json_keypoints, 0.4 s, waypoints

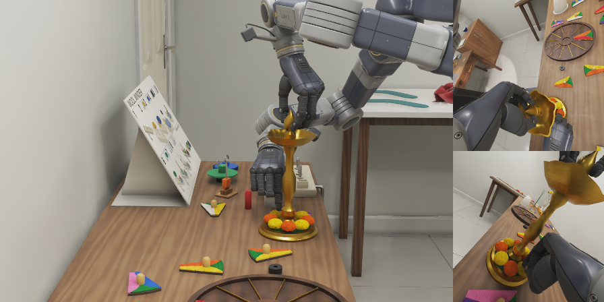R 394 -57 827, 1 35 -94, 31 89 33, 0, tips 21 44 81, 18 42 122, 6 43 74, -10 40 66, -22 39 60. L 375 -23 1029, 12 -22 -97, 48 -84 25, 21, tips 17 -28 124, 24 -65 125, 6 -64 124, -10 -43 56, -22 -42 51. Base. Camera 716 1360 1330, -14 -96 -25, -99 14 0
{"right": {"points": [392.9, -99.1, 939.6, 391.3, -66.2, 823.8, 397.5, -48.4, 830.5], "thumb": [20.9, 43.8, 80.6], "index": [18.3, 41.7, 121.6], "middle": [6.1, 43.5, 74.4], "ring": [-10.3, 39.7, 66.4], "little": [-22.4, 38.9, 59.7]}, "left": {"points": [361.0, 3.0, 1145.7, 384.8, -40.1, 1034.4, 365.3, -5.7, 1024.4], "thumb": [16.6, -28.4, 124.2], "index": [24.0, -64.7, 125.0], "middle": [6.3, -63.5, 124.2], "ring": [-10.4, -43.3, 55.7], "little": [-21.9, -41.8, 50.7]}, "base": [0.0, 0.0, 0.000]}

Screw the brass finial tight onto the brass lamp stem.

{"right": {"points": [393.8, -98.5, 932.3, 391.9, -66.6, 816.3, 398.1, -48.8, 822.8], "thumb": [21.5, 44.1, 80.6], "index": [16.9, 44.6, 122.8], "middle": [5.8, 43.9, 74.6], "ring": [-10.2, 39.5, 66.6], "little": [-22.4, 38.3, 59.9]}, "left": {"points": [361.5, 3.5, 1145.3, 382.3, -33.1, 1032.2, 370.1, -11.8, 1025.9], "thumb": [17.3, -53.4, 114.6], "index": [21.7, -51.8, 121.1], "middle": [5.9, -54.2, 120.8], "ring": [-10.6, -43.6, 55.5], "little": [-21.5, -41.7, 50.7]}}
